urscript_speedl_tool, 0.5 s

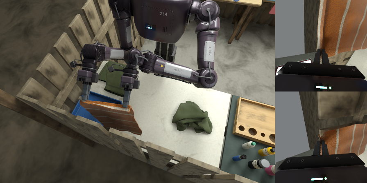R -301 671 321, -19 47 -86, 11 88 46, 4. L -115 670 278, -20 46 -86, 10 89 45, 4. Base. Camera 1211, -8 89 45, 100 9 0

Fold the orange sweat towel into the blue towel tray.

speedl(in_tool([-0.001, 0.000, -0.002, 0.00, 0.00, 0.00]), a=5) # right
rq_move(245) # right
speedl(in_tool([-0.001, 0.000, -0.002, 0.00, 0.00, 0.00]), a=5) # left
rq_move(247) # left
set_base([-0.103, -0.122, -0.100])
